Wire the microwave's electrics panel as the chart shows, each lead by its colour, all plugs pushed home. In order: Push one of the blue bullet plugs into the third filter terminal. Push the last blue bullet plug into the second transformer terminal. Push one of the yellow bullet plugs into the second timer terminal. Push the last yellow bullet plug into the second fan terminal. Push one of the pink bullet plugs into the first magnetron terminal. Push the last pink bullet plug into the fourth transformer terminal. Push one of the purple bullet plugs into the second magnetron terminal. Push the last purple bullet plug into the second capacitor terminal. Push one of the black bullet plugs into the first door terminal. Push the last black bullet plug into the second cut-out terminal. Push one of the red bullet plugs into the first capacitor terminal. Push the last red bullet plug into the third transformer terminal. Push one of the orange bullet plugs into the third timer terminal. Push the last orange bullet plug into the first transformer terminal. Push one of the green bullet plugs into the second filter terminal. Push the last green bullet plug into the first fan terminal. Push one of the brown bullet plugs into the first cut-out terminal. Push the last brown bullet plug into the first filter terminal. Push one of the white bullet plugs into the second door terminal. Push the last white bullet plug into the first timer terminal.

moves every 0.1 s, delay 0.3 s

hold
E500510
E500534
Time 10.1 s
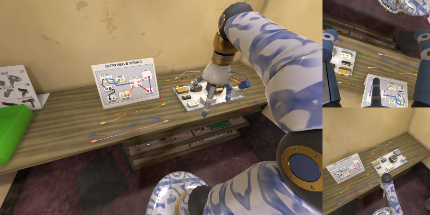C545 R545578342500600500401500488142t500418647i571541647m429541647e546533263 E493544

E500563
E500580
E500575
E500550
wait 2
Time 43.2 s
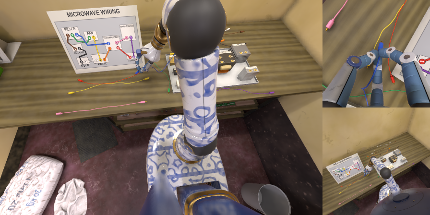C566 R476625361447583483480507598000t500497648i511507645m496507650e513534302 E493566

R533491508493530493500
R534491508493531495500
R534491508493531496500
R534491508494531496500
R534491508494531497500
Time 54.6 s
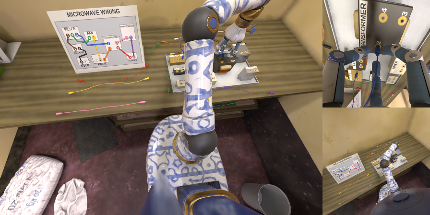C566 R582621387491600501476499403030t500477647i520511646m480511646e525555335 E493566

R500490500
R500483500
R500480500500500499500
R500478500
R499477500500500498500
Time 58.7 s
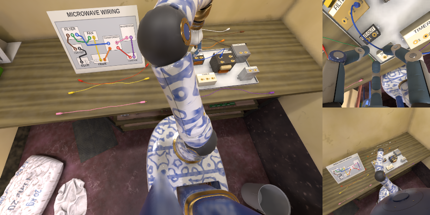C566 R529616374497600498552500414030t500477647i520511646m480511646e500539301 E493566

R446518486500477501500
R445518485500477501500
R447517485500478501500
R450518487501479501500
R456518489501481502500
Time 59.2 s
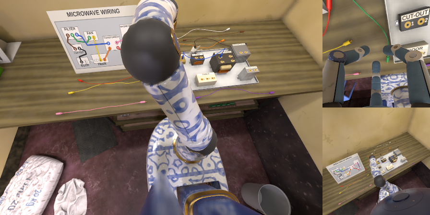C566 R500626366497600497582501443030t500477647i520511646m480511646e495538291 E493566

R471518493500487502500
R486516496500494501500
R496510499
hold
R501500500
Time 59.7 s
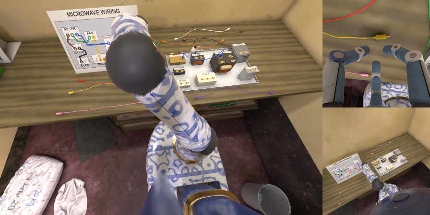C566 R477636360497600497597502475030t500477647i520511646m480511646e489540288 E493566

hold
Rt500504500i509506500m503498500
hold
Ri510506500
R500500500500499500500i508505500
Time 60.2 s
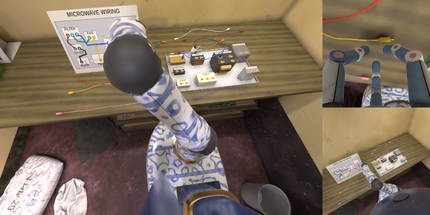C566 R475638360497600497597502476030t500477647i520511646m480511646e488541289 E493566

hold
hold
hold
hold
hold
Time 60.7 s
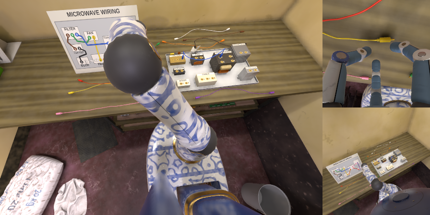C566 R475638360497600497597502477035t500481647i533519646m483510646e488541289 E493566

hold
R500501501500506500500
R499503503500512500500e491506500
R499506505500517500500
R499507506500521500500
R499507506500521500500
R499506504500518500500
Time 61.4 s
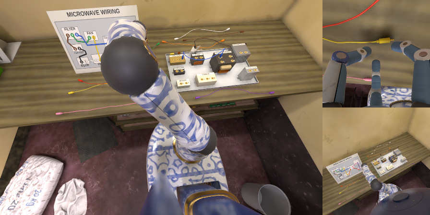C566 R475639360497600497594502466036t500481647i534520646m483509646e486542289 E493566

R500505503500514500500
R500505503500512500500
R500510502500508500500
R500514501
R500510500500501500500
